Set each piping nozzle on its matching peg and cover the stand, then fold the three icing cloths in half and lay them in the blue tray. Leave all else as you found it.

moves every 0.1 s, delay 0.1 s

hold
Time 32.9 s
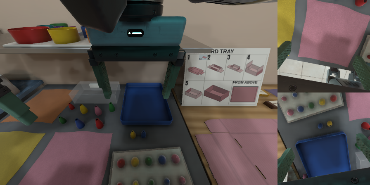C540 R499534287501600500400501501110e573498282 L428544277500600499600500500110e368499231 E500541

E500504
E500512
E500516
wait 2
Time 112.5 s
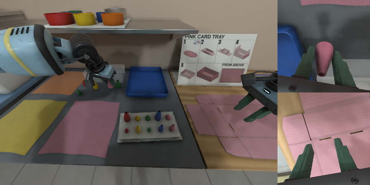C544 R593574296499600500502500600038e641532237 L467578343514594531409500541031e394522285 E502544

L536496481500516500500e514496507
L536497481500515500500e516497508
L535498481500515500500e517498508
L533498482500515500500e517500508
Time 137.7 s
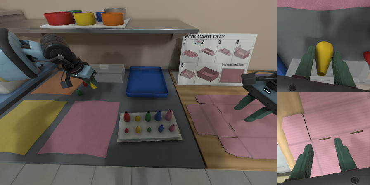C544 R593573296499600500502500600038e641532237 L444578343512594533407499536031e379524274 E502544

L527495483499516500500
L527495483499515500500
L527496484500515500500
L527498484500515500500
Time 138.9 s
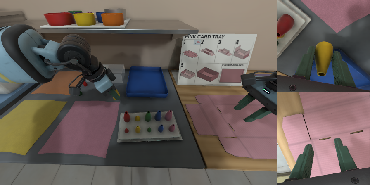C544 R593574296499600500502500600038e641532237 L478576320529594517454499589031e389523282 E502544

L524500481499515500500
L523500482499515500500
L523500483500516499500
L522500483500516499500e515499508
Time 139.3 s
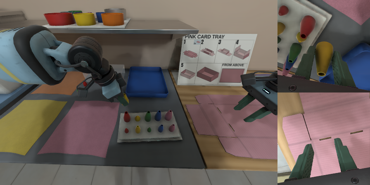C544 R593574296499600500502500600038e641532237 L489576311533594508476500597031e395523286 E502544

L520500484500515500500e514497507
L518501485500514500500
L515508488500509500500
L512516491
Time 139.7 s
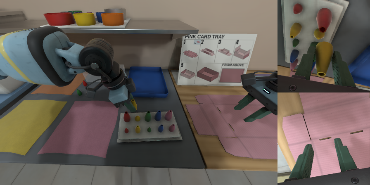C544 R593574296499600500502500600038e641532237 L496577305534594502495500600031e401523290 E502544

L508518494
L505515496
L502508498
L501502499500501500500
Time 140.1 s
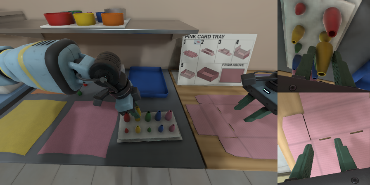C544 R593574296499600500502500600038e641532237 L499584303534594502495500600031e403526291 E502544

L500500500
L500500501500500500500
hold
hold
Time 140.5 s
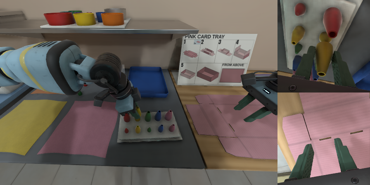C544 R593574296499600500502500600038e641532237 L499584303534594502496500600031e403526291 E502544

L500501500
L500502500
L500503500
L500505500
L500506500
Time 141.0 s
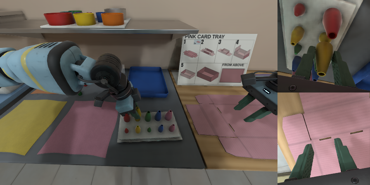C544 R593574296499600500502500600038e641532237 L499585303534594502496500600031e404527292 E502544

L499505500
L499505500
L500506500
L500506500
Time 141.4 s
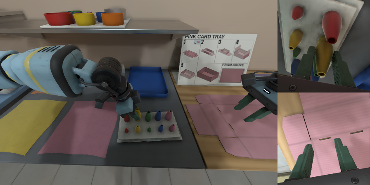C544 R593574296499600500502500600038e641532237 L499587303534594502496500600031e403528292 E502544

L500506500
L500505500
L500505500
L500505500
